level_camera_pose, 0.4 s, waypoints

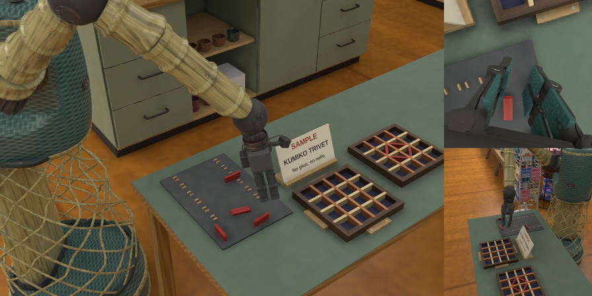R 93 907 1042, 21 98 -5, 2 -5 -100, 27. Base. Camera 982, -2 59 81, 100 3 0
R523727510521598495502495400027 B500500500

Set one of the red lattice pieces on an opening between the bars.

R514735511501600500530499405027
